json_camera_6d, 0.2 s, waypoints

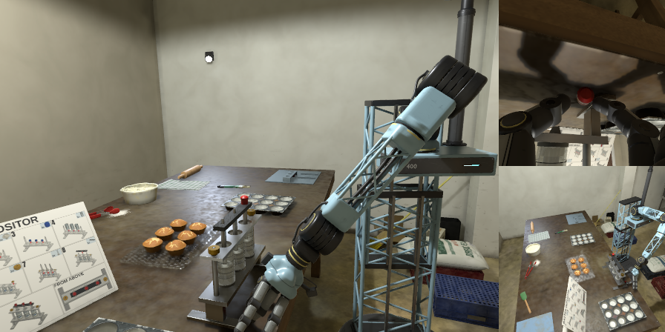R 6 374 853, -61 76 22, -10 20 -97, 31, tips 0 -28 176, 30 125 157, 0 26 178, -30 124 157. Base. Camera 566, -3 -98 -20
{"arm": {"position": [0.006, 0.374, 0.853], "rotation": [0.784, 0.619, 0.044, -0.104, 0.201, -0.974], "gripper": 0.031, "thumb": [0.000, -0.028, 0.176], "index": [0.030, 0.125, 0.157], "middle": [0.000, 0.026, 0.178], "ring": [-0.030, 0.124, 0.157]}, "base": [0.000, 0.000, 0.000]}

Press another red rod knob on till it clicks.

{"arm": {"position": [0.007, 0.378, 0.855], "rotation": [0.784, 0.620, 0.043, -0.104, 0.200, -0.974], "gripper": 0.031, "thumb": [0.000, -0.028, 0.175], "index": [0.030, 0.124, 0.157], "middle": [0.000, 0.026, 0.178], "ring": [-0.030, 0.125, 0.157]}, "base": [0.000, 0.000, 0.000]}
